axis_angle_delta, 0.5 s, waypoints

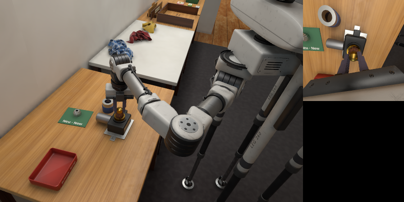R 658 -57 116, 1 0 -100, -100 -2 -1, 24. Base. Camera 661 617 718, -16 -76 -63, -99 12 10

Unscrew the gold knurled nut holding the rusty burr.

position: 0.0 0.0 0.0; rotation: -0.01 0.01 1.00 63.3; gripper: 0.0
